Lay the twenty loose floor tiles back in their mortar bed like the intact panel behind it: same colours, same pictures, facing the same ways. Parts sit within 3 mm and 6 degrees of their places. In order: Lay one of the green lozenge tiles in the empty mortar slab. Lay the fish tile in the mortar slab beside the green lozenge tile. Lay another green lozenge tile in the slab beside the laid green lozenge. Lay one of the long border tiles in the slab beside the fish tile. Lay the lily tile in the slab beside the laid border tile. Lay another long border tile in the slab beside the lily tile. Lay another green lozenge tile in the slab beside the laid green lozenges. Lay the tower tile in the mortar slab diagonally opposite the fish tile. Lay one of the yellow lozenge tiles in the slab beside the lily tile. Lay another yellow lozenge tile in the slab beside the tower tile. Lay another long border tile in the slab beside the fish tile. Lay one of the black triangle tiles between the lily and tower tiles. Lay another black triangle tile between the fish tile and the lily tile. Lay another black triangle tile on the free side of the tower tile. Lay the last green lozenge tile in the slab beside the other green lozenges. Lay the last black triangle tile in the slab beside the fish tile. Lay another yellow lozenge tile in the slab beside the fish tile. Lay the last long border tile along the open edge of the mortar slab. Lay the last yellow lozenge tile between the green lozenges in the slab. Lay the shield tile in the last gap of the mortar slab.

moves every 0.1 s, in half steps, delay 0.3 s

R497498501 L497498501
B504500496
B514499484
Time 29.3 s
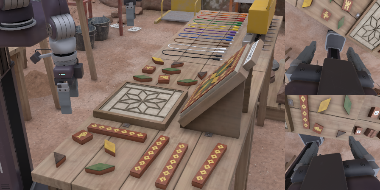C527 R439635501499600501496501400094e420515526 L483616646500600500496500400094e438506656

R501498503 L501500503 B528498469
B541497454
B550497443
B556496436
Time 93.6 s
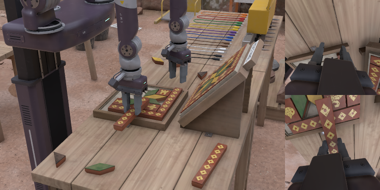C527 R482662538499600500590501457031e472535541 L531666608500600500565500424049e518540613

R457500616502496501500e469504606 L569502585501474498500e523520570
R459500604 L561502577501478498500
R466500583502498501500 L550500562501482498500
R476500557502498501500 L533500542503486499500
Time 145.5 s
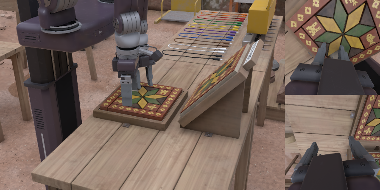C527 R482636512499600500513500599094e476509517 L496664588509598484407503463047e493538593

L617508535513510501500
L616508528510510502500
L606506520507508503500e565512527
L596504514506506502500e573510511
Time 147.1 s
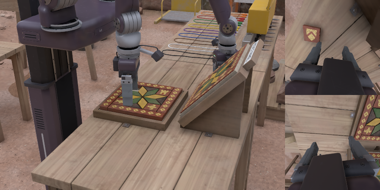C527 R483635512499600500513500599094e477509517 L579668601501600499401500484065e539554614

L513498499
hold
L498498499501500498500
hold
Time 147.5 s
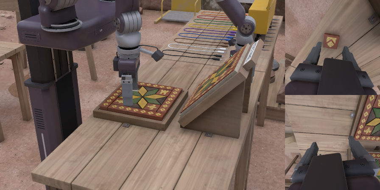C527 R483635512499600500513500599094e477509517 L593668601500600499401500487065e542565616

hold
L497498501
hold
L498508499
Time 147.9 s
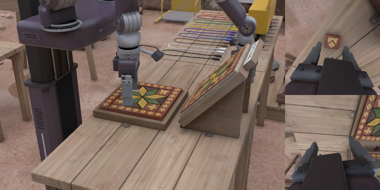C527 R483635512499600500513500599094e477509517 L593668601501600499401501487065e542565616

L499518497500498500500
L500524496
L502522496500498500500
L501520498
L500514500
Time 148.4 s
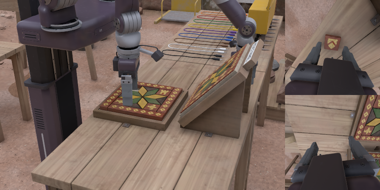C527 R483635512499600500513500599094e477509517 L593670600501600500401501486065e541568616

L497508501
L497502501500500500460
L497500501500500500460
L497498501500500500460
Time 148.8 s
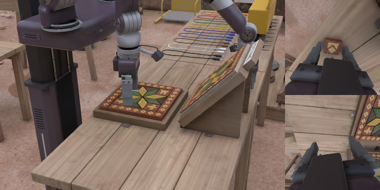C527 R483635512499600500513500599094e477509517 L594674600500600500401500485065e541574615

L497498501500500500490
L497498501500500500490
L497486501500500500490
L496472500
L485460505500508500500
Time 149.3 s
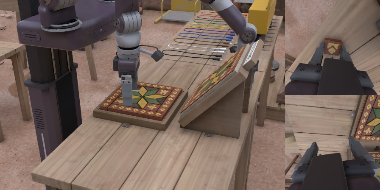C527 R483635512499600500513500599094e477509517 L594675600500600500401500485048e541574616

L469454511500518500500
L444454520500534500500
L422460526500550500500
L400470528502564501500
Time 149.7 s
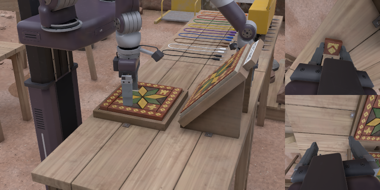C527 R483636512499600500513500599094e477509517 L593671600501600500401501487048e541568615

L384478526501574503500
L372486521501580503500
L368490515501580503500
L370496507499578502500
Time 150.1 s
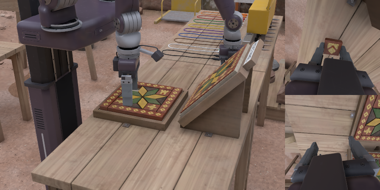C527 R483636512499600500513500599094e477509517 L579663605502600500402502520048e539549616

L369498498499578502500
L369500492502576501500e473482461
L372500486500574500500e473490450
L372502480500572500500
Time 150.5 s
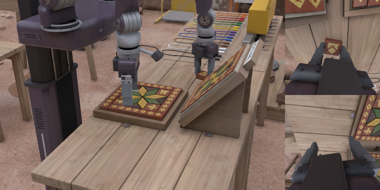C527 R483636512499600500513500599094e477509517 L553661608501600499428501569048e532537615

L372502474499570502500
L375500468499568502500
L376500466499566502500
L387500464499560502500
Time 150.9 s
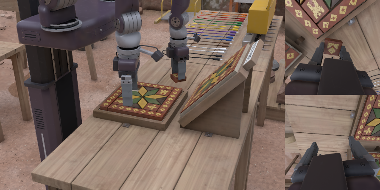C527 R483636512499600500513500599094e477509517 L526662605501600500473501596048e525535605

L400502465499554502500
L426500474499540502500
L450500484499524502500
L475500492499512502500
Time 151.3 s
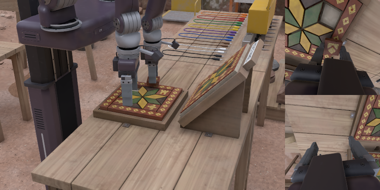C527 R482636512499600500513500599094e477509517 L501662597501600500519500598048e509536587

hold
hold
hold
hold
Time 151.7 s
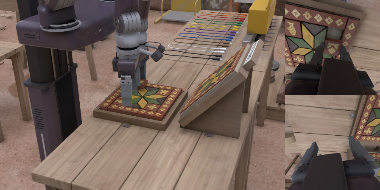C527 R482636512499600500513500599094e477509517 L490662593501600500539500592048e497537579

B494501500
B485501500
B480502500
L493496506498500499500 B486501500
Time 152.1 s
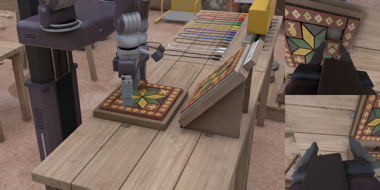C527 R483636512499600500513500599094e477509517 L490662593500600500539500592048e497537579

L497498503
hold
hold
hold
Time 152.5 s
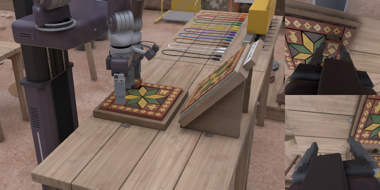C527 R476635515499600500513500599094e471508520 L484662596501600499539500592048e491537582

hold
hold
hold
hold
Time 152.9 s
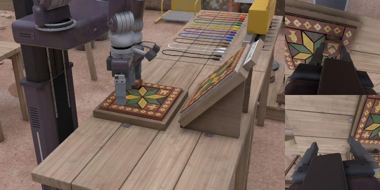C527 R478636515499600500513500599094e472509520 L485662595500600499539501592048e492537582

hold
hold
L499506502
L499514502
